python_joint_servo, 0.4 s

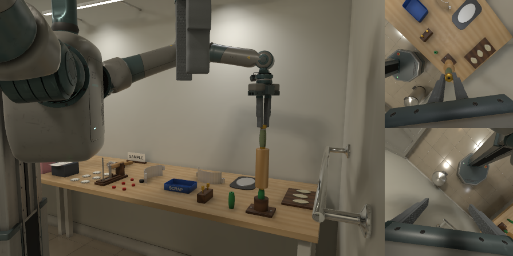R joints 5 111 29 130 -51 100 -132, 327 -407 528, 0 0 -100, 0 100 0, 128. L joints 116 33 -125 72 -63 79 139, 723 309 377, 1 0 -100, 94 33 1, 23. Torso joints 782. Base. Camera 280 -780 491, 13 98 -11, 99 -14 0
right.servo_j([0.089, 1.943, 0.504, 2.263, -0.897, 1.744, -2.308])
right.gripper.move(0.128)
left.servo_j([2.029, 0.577, -2.179, 1.264, -1.102, 1.375, 2.433])
left.gripper.move(0.023)
torso.move(0.782)
base.move(0.000, 0.000, 0.000)

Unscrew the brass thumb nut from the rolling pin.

left.servo_j([2.042, 0.568, -2.208, 1.261, -1.080, 1.363, 2.614])
left.gripper.move(0.034)
